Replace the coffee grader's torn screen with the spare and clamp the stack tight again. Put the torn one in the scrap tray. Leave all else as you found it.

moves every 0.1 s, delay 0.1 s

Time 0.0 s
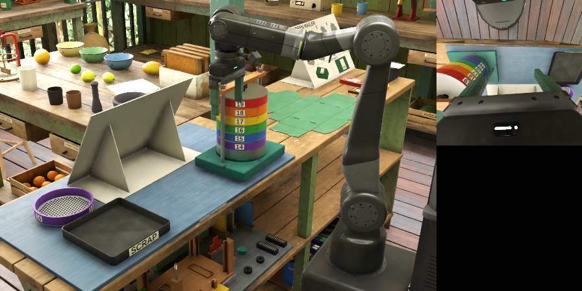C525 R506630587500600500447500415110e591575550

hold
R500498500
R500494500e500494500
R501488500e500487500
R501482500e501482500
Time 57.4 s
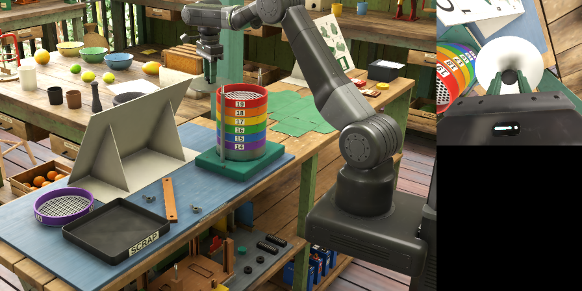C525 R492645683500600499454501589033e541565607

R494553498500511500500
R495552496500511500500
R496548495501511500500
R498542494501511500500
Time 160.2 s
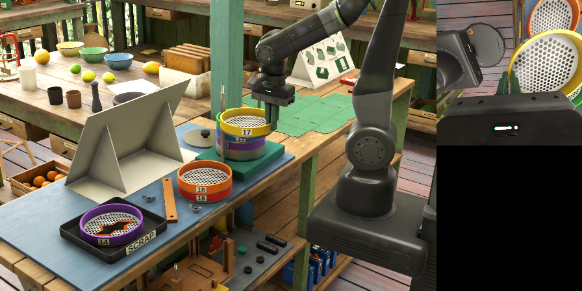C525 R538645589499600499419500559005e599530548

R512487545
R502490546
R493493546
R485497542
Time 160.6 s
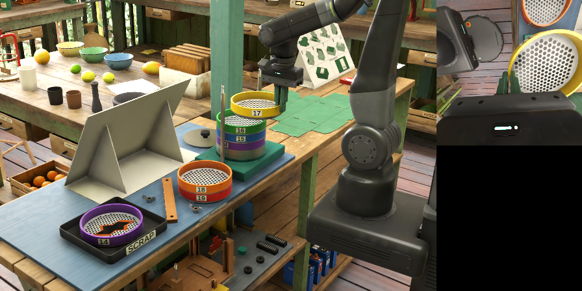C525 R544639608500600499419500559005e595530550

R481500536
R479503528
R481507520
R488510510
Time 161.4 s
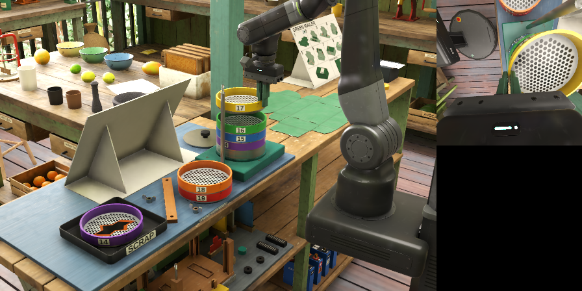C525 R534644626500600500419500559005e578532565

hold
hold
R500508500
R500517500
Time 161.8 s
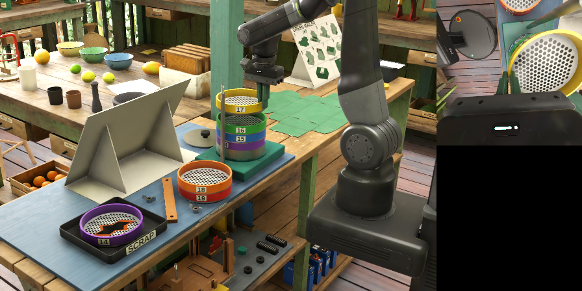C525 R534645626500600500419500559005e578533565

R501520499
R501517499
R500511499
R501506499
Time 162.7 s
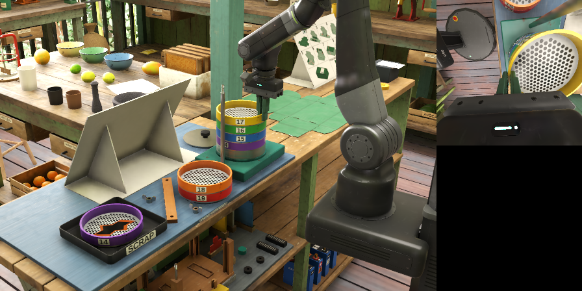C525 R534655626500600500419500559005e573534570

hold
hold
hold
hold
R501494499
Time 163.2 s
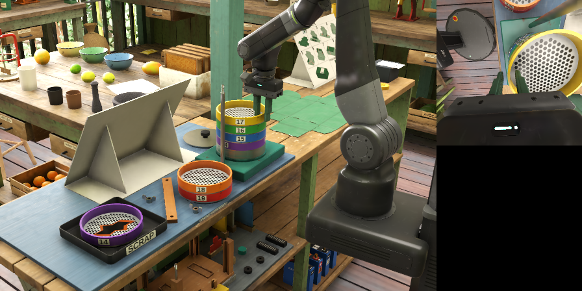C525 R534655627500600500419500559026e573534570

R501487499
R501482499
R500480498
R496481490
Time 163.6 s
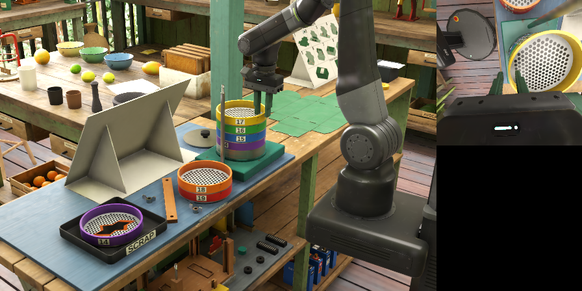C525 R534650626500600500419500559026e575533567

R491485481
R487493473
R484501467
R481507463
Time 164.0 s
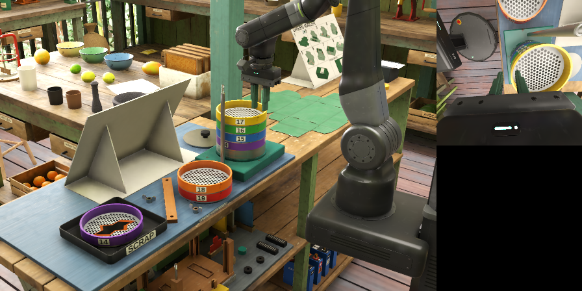C525 R530644619500600500419500559026e579532562

R479513460
R477518459
R477521459
R477524460
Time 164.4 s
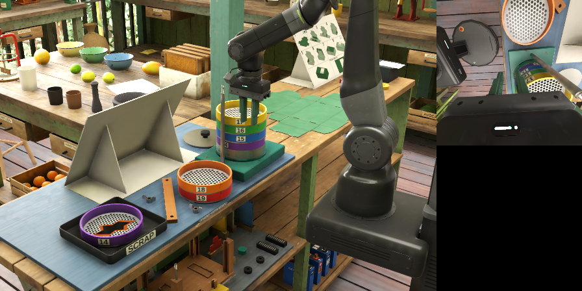C525 R521649602500600501419500559026e577532558

R477525462
R479526466
R481525471
R485523477
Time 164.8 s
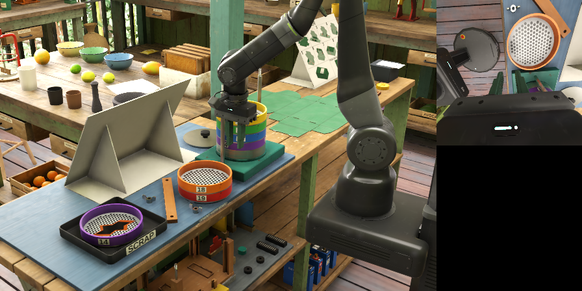C525 R511660585500600501419500559026e566534556

R490521483
R495517491
R499514497
R501510500
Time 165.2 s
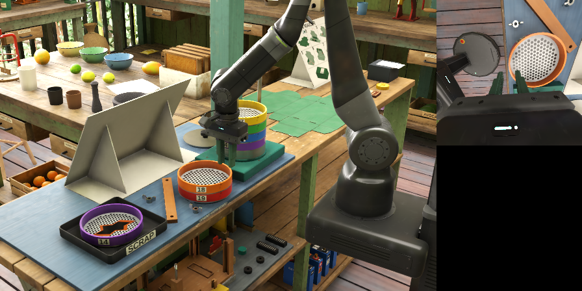C525 R505670578500600500419500559026e556537554

R501506500
R501503500
hold
hold
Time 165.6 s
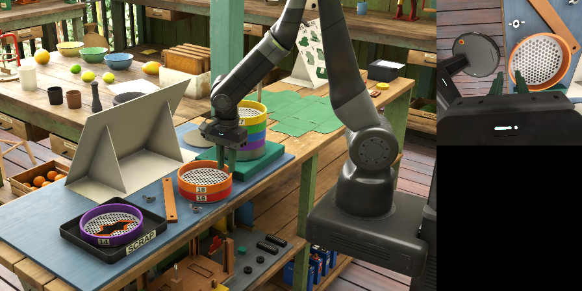C525 R505673577500600500419500559026e553538555

hold
hold
R500507500
R501514501
R501517501
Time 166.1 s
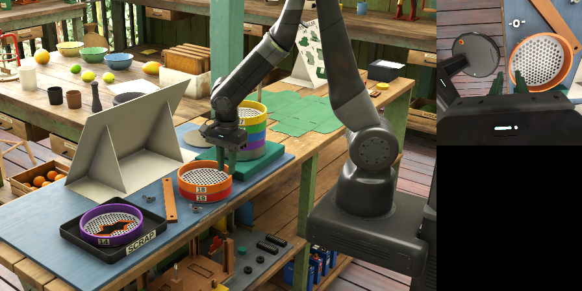C525 R506675577500600500419500559026e552539555

R501517500
R501516500
R501515500
R501511500
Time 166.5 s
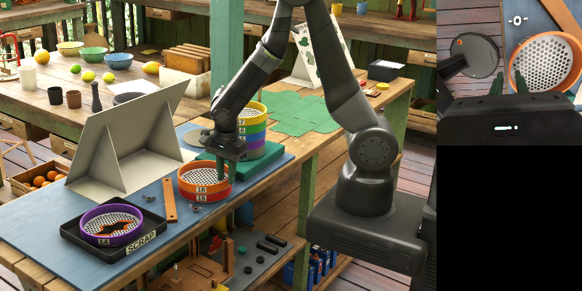C525 R505683578500600500419500559026e545543556

R501507500
hold
hold
R501500500500500500475
hold
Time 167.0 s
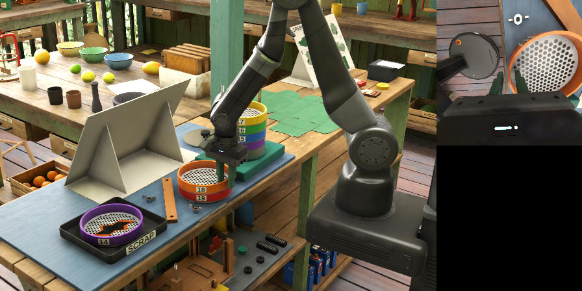C525 R505686578500600500419500559026e542544556

hold
hold
hold
hold
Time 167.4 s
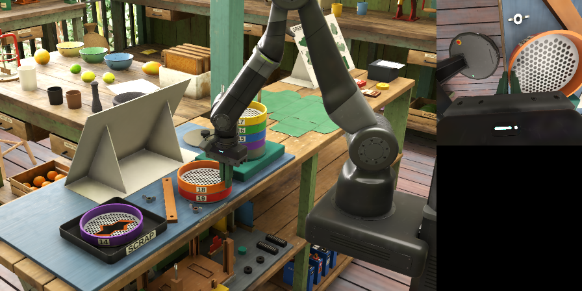C525 R506686578500600500419500559005e541545556

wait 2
R501495500
R501491500
R500487500
R502483500
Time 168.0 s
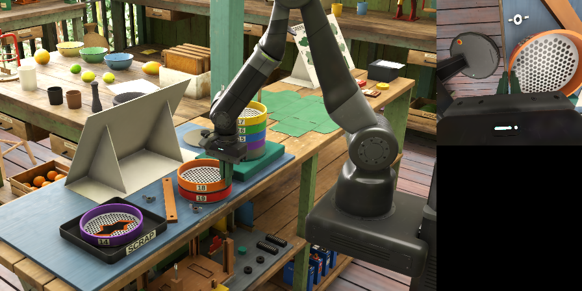C525 R506684578500600500419501559005e543544556

R511474500
R521465500
R528458501
R531455502
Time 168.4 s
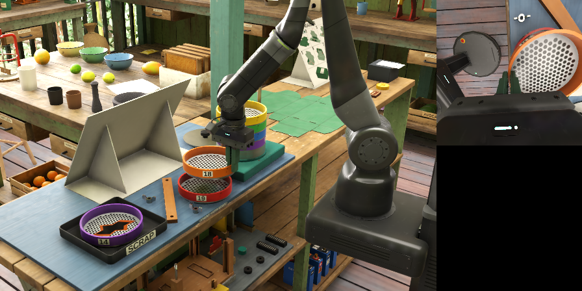C525 R511671578500600500419500559005e556538555

R533455502
R533455504
R534457509
R534460514
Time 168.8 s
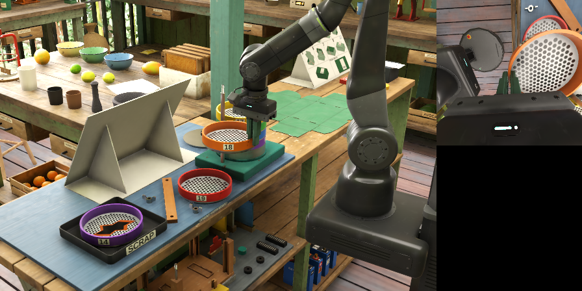C525 R526651579500600500419500559005e584530551

R534466524
R532474535
R527482544
R521488550
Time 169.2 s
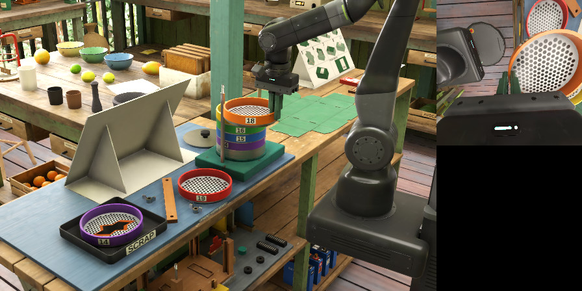C525 R541638591499600499419500559005e603530546

R509492554
R497493554
R485494548
R479496540
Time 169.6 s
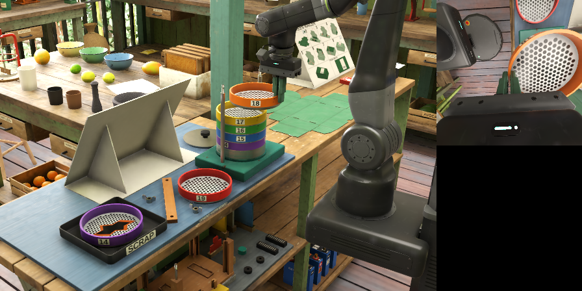C525 R543634614500600499419500559005e595530550

R478498531
R480499522
R488505512
R496511503
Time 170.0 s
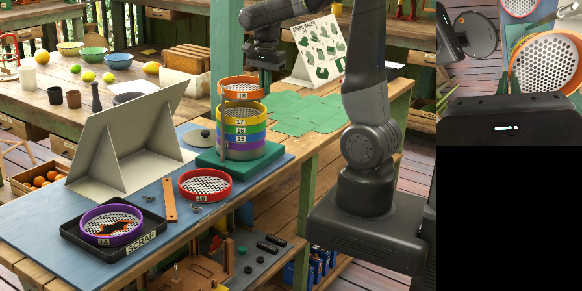C525 R534634626501600500419501559005e583531560

R500509500
R501505499
R501503499
hold
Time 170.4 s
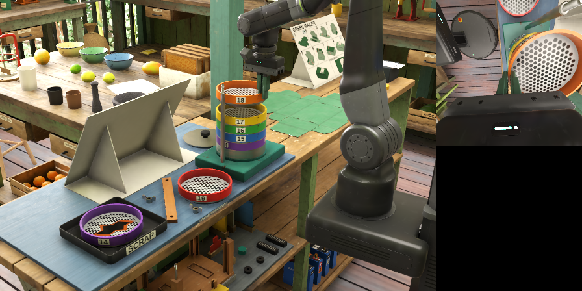C525 R534638627500600500419500559005e581532563

hold
hold
R500507499
R500516499
R500519500
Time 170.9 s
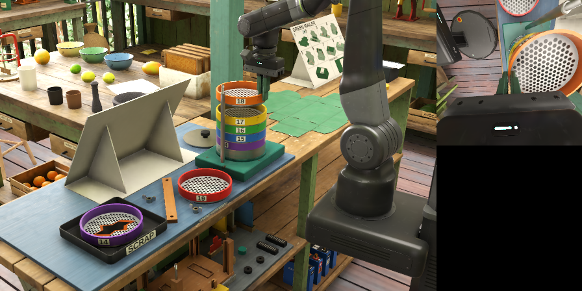C525 R534639626500600500419500559005e580532563

R501516500
R501511499
R501506499
hold
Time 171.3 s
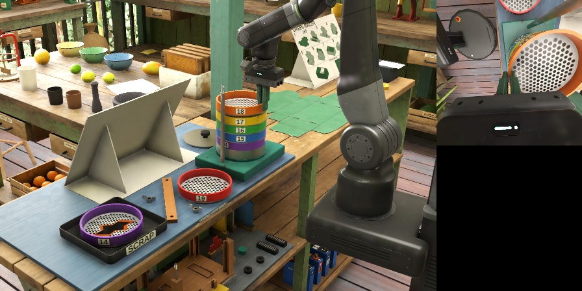C525 R534647627500600500419500559005e577533566

hold
hold
R500500500500500500521
hold
hold
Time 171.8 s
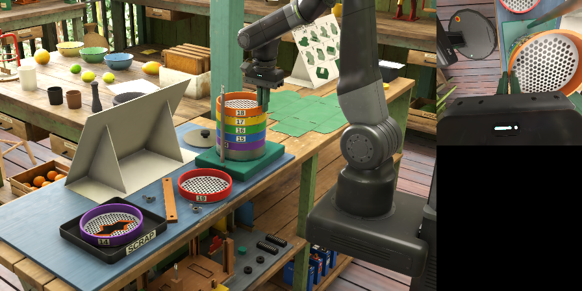C525 R534648627500600500419500559005e576533567

hold
hold
hold
R500494499
R500487499
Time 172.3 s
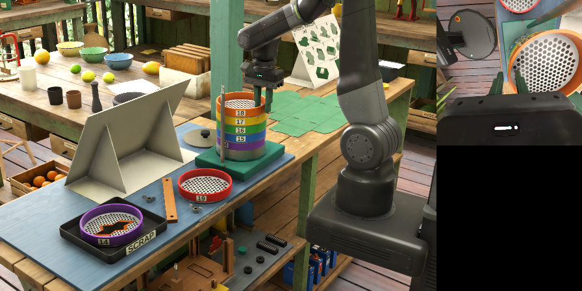C525 R534648627500600500419500559026e576533567

R501482499
R500479498
R496480490
R491485481
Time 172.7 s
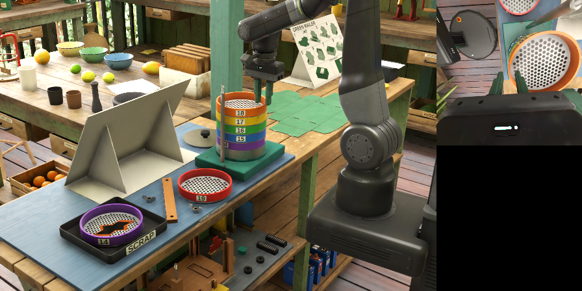C525 R534640626500600500419500559026e580532563

R487492474
R484500469
R482508465
R480514464
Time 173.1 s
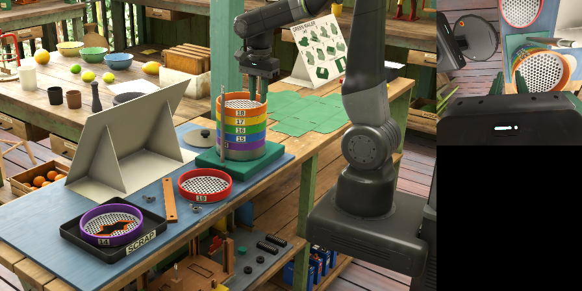C525 R528637616500600500419500559026e583531558

R480521463
R479527463
R479531464
R480534466
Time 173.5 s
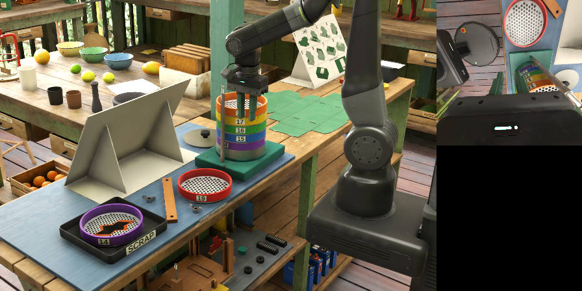C525 R519646599501600500419500559026e578531556

R482536469
R483536472500500501500
R485535476
R488533479
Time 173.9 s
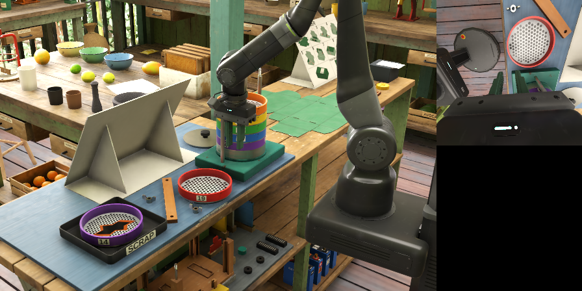C525 R511661585501600501419500559026e565534556

R491529484
R493525489
R496520494
R500515498
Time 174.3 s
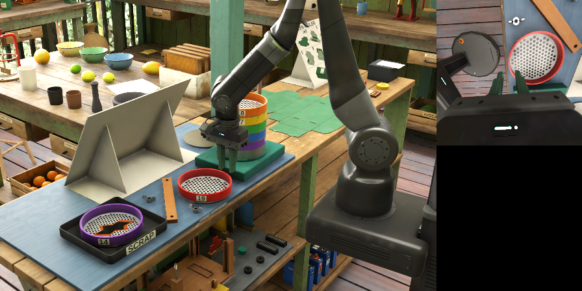C525 R506675578500600500419500559026e552539555

R501510500
R501506500
hold
hold
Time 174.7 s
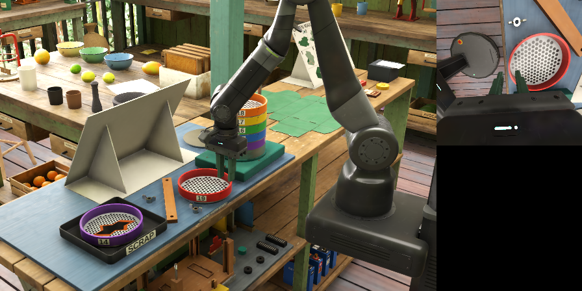C525 R505680577500600500419500559026e547542555

hold
hold
hold
R501500501
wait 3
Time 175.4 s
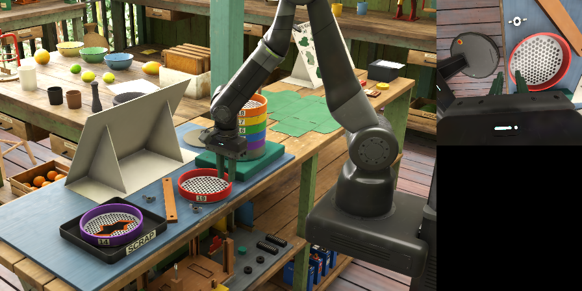C525 R505680578500600500419500559026e547542556

R501507500
R501514500
R501516500
R501516501
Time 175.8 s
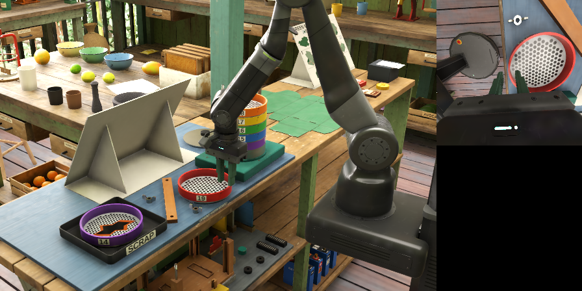C525 R505684578500600500419500559026e544543556

R502516501
R502515500
R501511500
R500507500
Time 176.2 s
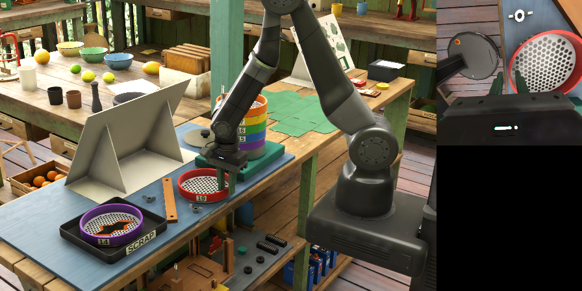C525 R506691578500600500419500559026e537547557

R501503500
hold
hold
R501499500500500500475
hold
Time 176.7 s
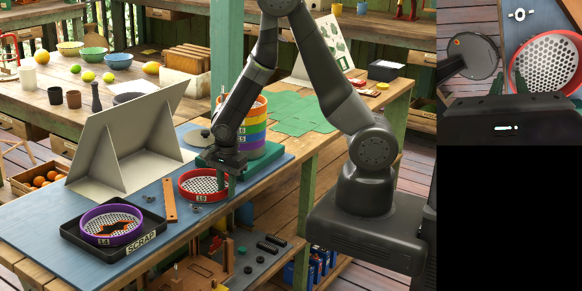C525 R506693578500600500419500559026e535549557

hold
hold
hold
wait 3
R501496500
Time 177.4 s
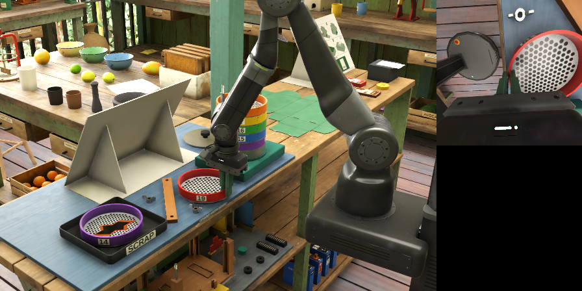C525 R506693578500600500419500559005e535549557

R501491500
R500487500
R502483500
R508472498
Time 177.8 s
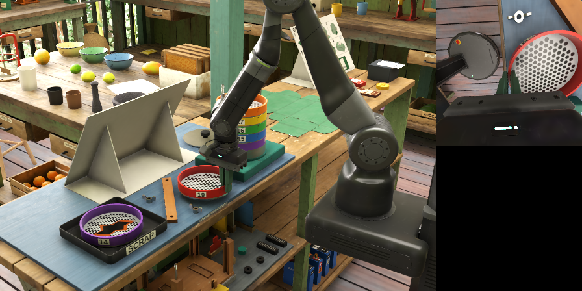C525 R506689578501600500419500559005e538547557

R516462497
R522456498
R525453500
R526451501
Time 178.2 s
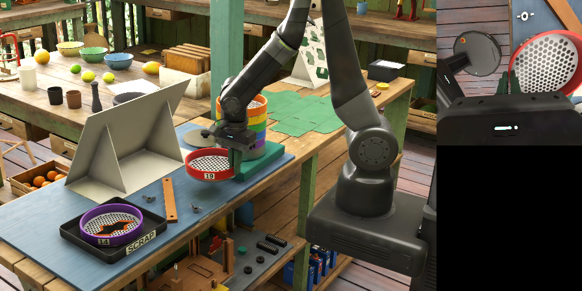C525 R513672577500600500419500559005e556538555

R528451502
R528452504
R528452505
R528453509
